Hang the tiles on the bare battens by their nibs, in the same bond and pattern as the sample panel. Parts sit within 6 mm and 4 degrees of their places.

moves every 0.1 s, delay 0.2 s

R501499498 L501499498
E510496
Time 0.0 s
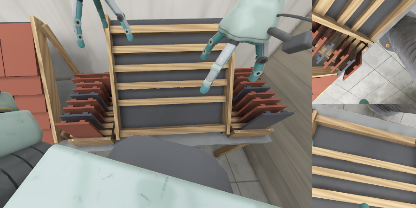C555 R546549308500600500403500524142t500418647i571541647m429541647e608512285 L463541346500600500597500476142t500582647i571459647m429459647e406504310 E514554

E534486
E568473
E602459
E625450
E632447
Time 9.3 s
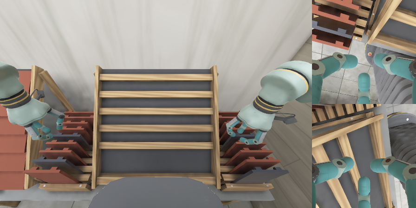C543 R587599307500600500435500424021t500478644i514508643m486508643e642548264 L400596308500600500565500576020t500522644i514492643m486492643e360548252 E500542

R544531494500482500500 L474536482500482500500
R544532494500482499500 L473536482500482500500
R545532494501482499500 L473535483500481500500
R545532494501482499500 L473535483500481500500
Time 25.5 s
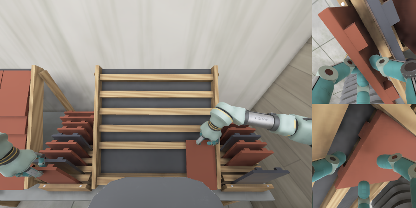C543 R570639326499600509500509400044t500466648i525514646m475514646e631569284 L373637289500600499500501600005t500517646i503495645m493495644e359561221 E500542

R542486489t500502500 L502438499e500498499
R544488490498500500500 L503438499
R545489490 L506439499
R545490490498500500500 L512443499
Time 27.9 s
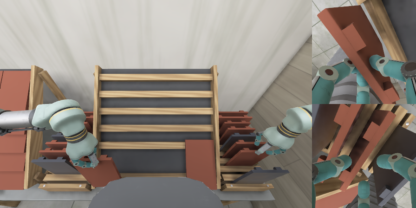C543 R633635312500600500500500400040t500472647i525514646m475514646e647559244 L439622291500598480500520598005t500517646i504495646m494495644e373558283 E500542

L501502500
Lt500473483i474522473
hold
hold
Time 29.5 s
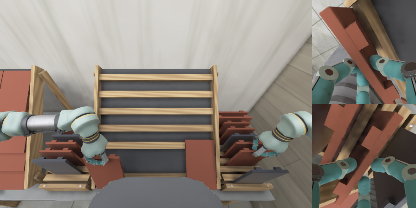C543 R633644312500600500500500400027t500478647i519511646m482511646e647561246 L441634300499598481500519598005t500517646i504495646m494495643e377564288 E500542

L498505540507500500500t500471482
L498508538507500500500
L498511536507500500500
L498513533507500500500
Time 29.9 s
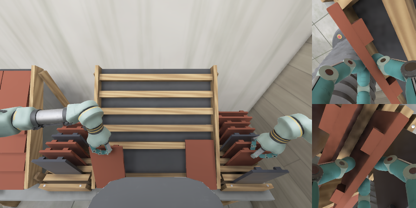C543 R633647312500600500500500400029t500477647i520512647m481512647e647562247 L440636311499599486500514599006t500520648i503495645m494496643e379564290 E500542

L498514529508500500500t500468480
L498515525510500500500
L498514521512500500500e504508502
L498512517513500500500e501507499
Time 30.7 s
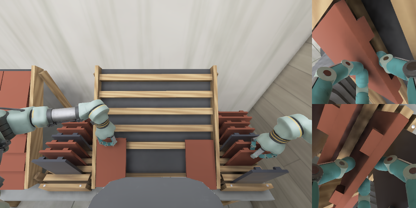C543 R633647312500600500500500400029t500477647i520512647m481512647e647562247 L440645327499600495500505600013t500526650i502491644m493493643e383568294 E500542

L499505503511500500500e496507494
L499505502511500500500e497505495
Le497506495
L498503503
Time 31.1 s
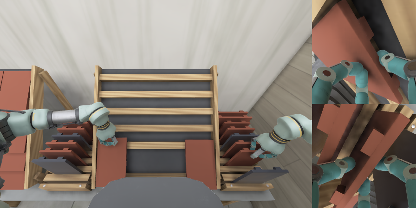C543 R633647312500600500500500400029t500478647i520512647m481512647e647562247 L440647329499600500500500600015t500528650i502491644m493492643e382569293 E500542

hold
hold
hold
hold
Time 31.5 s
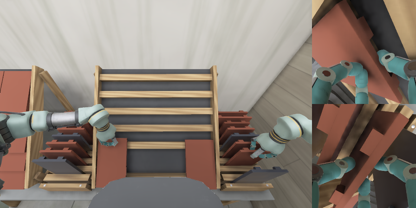C543 R633647312500600500500500400029t500478647i520512647m481512647e646562248 L440648329499600503501497600016t500528650i502490644m493492643e382570293 E500542

hold
R498498500
hold
R498498500
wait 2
Rt500505500i496497500m504497500 L499504503505499500500t500464480i475520477m523517482
Lt500478489i491509491m509509494
Rt500505500i495497500m505497500 Lt500494495i512497500m490498502
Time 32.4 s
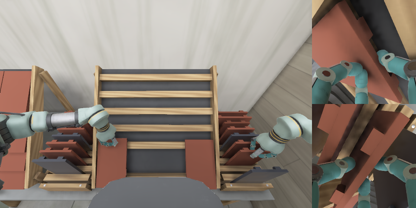C543 R633647312500600500500500400029t500478647i520512647m481512647e646562248 L440648329499600504501496600017t500528650i502490644m493491643e381571293 E500542

Rt500505500i495497500m505497500 L498503503t500501496i520493502m483494504
Rt500503500i495497500m505497500 Li519494503m480496505
Rt500500499i495497500m501499500 Lt500505499i515497503m483495504
Ri494496499 Lt500505499i508502501m486498503
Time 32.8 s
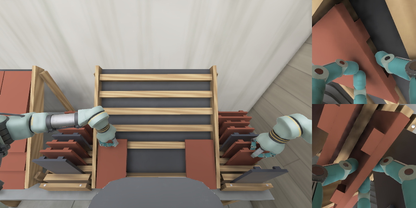C543 R633647313500600500500500400017t500483647i514509647m486509647e646562249 L440649329499600508500492600028t500525647i515485645m485486644e381571293 E500542

Rt500500499i494496499m499500499 L498500503500500500500i503503500m489501502
Rt500502499i497498498m503498498 Lt500506500i501503500m493503501
Rt500513494i486491490m516491491 Lt500506500i500503500
Rt500523488i475484480m527484482 Lt500501500i497502499m505503498
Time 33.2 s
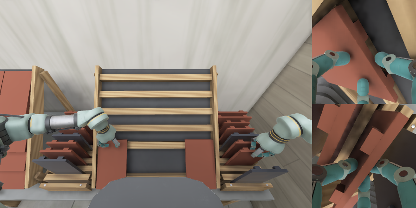C543 R633647313500600500500500400015t500481647i510507648m486508647e646562249 L440649329499600509500491600044t500525645i525485646m470483648e380571292 E500542

Rt500529482i471480473m529482475 Lt500498500i493504498m511504497
R498497500i474481476m524482478 L499500502t500498500m511503497
R499495500m523482479 L499499500t500506502i502498501m502499500
R498491500i475480476 L499495498t500509503
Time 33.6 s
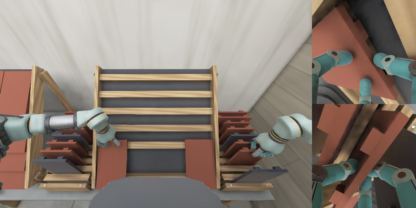C543 R633647312500600500500500400005t500484646i505506644m494506644e646562248 L440649330499599510500490599033t500522645i521488645m475487646e380571292 E500542

R498486499 L499490497t500510502
R498479499t500527483i473482474m526483476 L498484495t500509502
R499472499 L497479493t500508501e497484500
R499465499 L494476489t500505501e495484497
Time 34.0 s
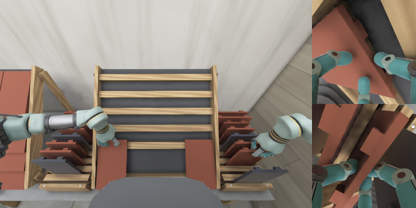C543 R632646312500600500500500400005t500484646i505505644m494506644e646562248 L440648329499600510500490600038t500526646i524486646m476486646e380571291 E500542

R499456499 L490474488t500498500e493483494
R499450498 L485476488t500496499
R499443498 L479479489499500500500t500496499
R498440499 L474483490
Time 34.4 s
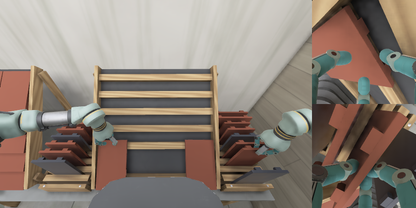C543 R632639311500600500500500400004t500484646i505506644m495506643e647560244 L438641327499600509500491600043t500533647i524486647m475486646e378566289 E500542

R497437499 L469487490498500500500
R495436499 L466489491
R491436497499500500500 L464490492
R485440495 L463491492499500500500
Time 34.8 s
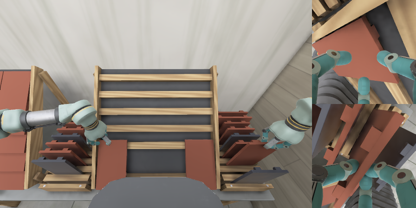C543 R633620312500600500500500400004t500484646i505506644m495506643e647557242 L431635324499600508500492600041t500529647i524486647m475486646e372562281 E500542

R476445493 L463491492499500500500
R467453491498500500500 L463491491
R458460489 L463491491498500500500
R448470487497500500500e495491521 L464492491
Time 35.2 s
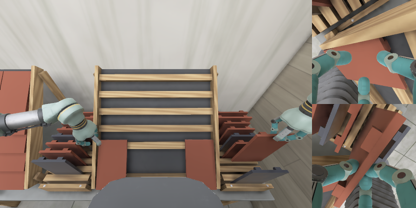C543 R628603311500600500500500400004t500484646i505506644m495506643e647555244 L420632322499600506500494600041t500529647i524486647m475486646e366560272 E500542

R439479484497500500500e494491525 L464493492
R432487483496500500500e493492531 L463495492499500499500
R428492481496500500500e491494536 L463497491
R425495481496500500500e488494543 L463499491499500499500
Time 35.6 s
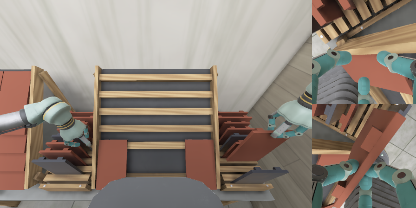C543 R613595307500600497500497400004t500484646i505506644m495506643e646553250 L409630320499600505500495600041t500529647i524486647m475486646e363558264 E500542

R424497481496500500500 L463500491499500500500
R425501481496500500500 L463500491
R426505482496500500500 L463501492499500500500
R428510483496500501500 L463501492499500500500
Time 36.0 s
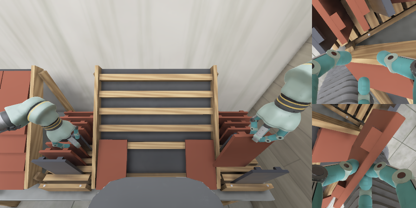C543 R593594303500600493500493400004t500484646i505506644m495506643e643551260 L400630317500600504500496600041t500529647i524486647m475486646e361558257 E500542

R429515483496501501500 L464502492498500500500
R430520484496501501500 L464502491
R431525485496500501500 L465502491
R433530486496500501500 L468504492499500500500
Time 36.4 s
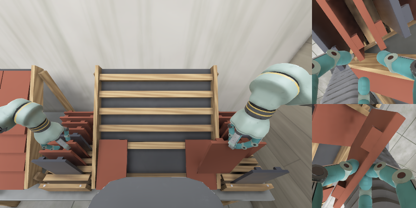C543 R571597297501599489500489401004t500484646i505506644m495506643e635552279 L388630315500600502500498600041t500529647i524486647m475486646e359558251 E500542

R434533487496500501500 L471505493
R437535488496500501500 L477507494499500500500
R441535491496500501500 L483507495
R447533493496500501500 L489507496
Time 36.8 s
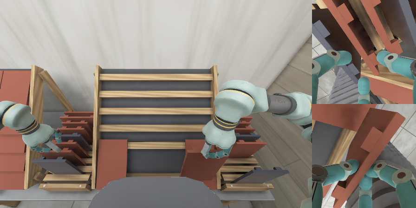C543 R550607293501599485500485401004t500484646i505506644m495506643e619562299 L378632313500600501500499600041t500529647i524486647m475486646e359558246 E500542

R454529495 L494506497
R462525497498501500500
R470520498498500500500
R479514500
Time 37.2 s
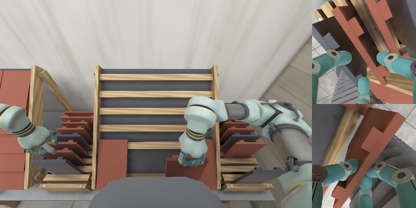C543 R533618291500598481500481402004t500484646i505506644m495506643e601573309 L374635312500600500500500600041t500529647i524486647m475486646e359558244 E500542

R486509501
R492504502
hold
hold
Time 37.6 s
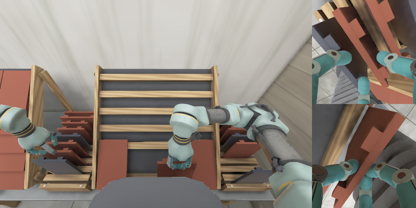C543 R524625291501598479500479402004t500484646i505506644m495506643e592579312 L373635312500600500500500600041t500529647i524486647m475486646e359558244 E500542

R501496499
hold
L501499498
hold
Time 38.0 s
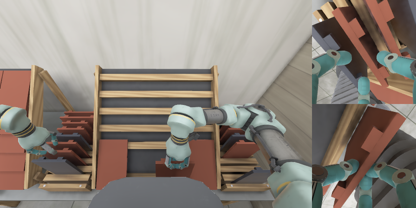C543 R523626291500598479500479402004t500484646i505506644m495506643e592579313 L373635312500600500500500600041t500529647i524486647m475486646e359558244 E500542

hold
hold
R503496498 L502498498
hold
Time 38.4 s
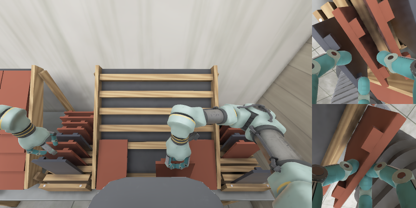C543 R523626292500598480500480402004t500484646i505506644m495506643e592579313 L373635312500600500500500600041t500529647i524486647m475486646e359558244 E500542

L502498498
R502496498499500500500
hold
hold
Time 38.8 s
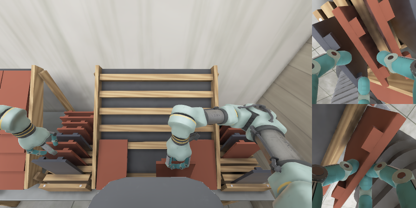C543 R524626291500598480500480402004t500484646i505506644m495506643e592579312 L374635312500600500500500600041t500529647i524486647m475486646e359558244 E500542

hold
R501498499 L500500499t500495500i496503500m503502500
R501501499500501501500 L500501498
R502507501 L500505498t500495500m503502500
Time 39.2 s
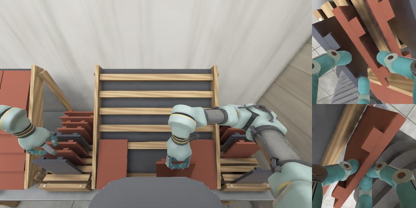C543 R524626291500598479500479402004t500484646i505506644m495506643e592579312 L374635312500600500500500600041t500529647i524486647m475486646e359558244 E500542

R502510504500501502500 L500508498t500499500i499500500m500500501
R502511511501500502500 L501512498t500495498i493504497m506503498
R501508518501500502500 L501515499t500499500i499500500m502501500
R501503527503500501500 L501516499t500497499i496502498m504502498
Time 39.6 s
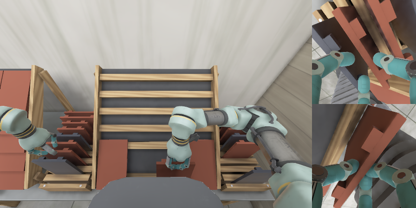C543 R524629292499598479500479402004t500484646i505506644m495506643e594581311 L373637312500600500500500600032t500523646i520488646m478487647e359559245 E500542

R501499533504500501500 L501516499t500502501i503499501m499500501
R502498538506500501500 L501515499
R502499539507500501500 L501513499
R502501540507500500500 L501510499500500500500i501499501
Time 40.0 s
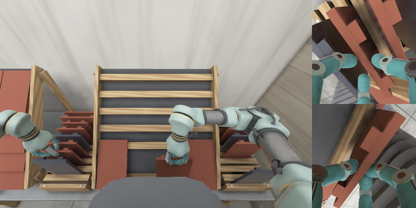C543 R524631299498598481500481402005t500484646i505506644m495506643e595580311 L373642312500600500500500600026t500521646i517490645m481489645e359560246 E500542

R502504540507500500500m525483477 L501507498
R503507539506500500500
R502510537506500500500 Lm500498500
R502512534506500500500 Li500498500m500498501
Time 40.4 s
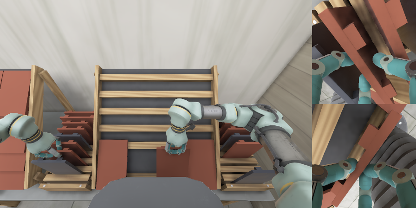C543 R524633311498599485500485401006t500481647i504505644m495505643e595578311 L373646312500600500500500600029t500523646i520490646m480490646e359561247 E500542

R502513531507500500500t500531480i474482476 Lm500497501
R502514527509500500500
R502514523510500500500m525485479
R501513518511500500500t500534479 Lm501497500
